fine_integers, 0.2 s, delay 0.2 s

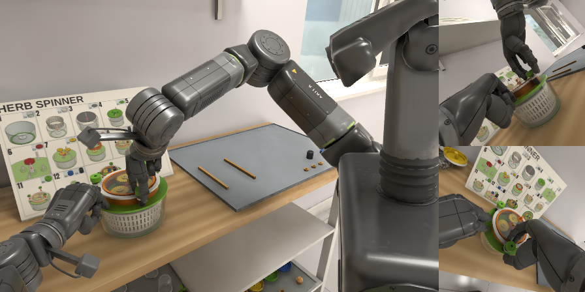R 511 -53 129, 0 0 -100, 74 -67 0, 32, tips 15 23 125, 24 70 126, 6 70 125, -10 39 63, -22 39 58. L 578 -8 96, 15 -76 -64, -12 63 -77, 0, tips 21 -44 80, 17 -51 125, 6 -44 74, -10 -40 66, -22 -39 60. Base. Camera 182 385 467, 30 -86 -40, -94 -34 2
51140,-5259,12922,-28705,-12705,23,3170,1522,2345,12461,2397,7014,12565,577,7016,12540,-953,3917,6281,-2154,3934,5788,57802,-818,9575,-2568,27571,-12943,0,2079,-4396,8034,1665,-5101,12539,630,-4372,7434,-1006,-3994,6638,-2236,-3895,5957,0,0,0

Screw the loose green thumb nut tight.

51102,-5322,12890,-20389,-23906,70,3198,1531,2351,12460,2377,7081,12570,577,7002,12541,-954,3917,6525,-2137,3879,5939,57811,-884,9060,-2593,27624,-12879,0,2075,-4407,8034,1665,-4800,12339,621,-4347,7439,-987,-4062,6680,-2234,-3896,5948,4,4,3
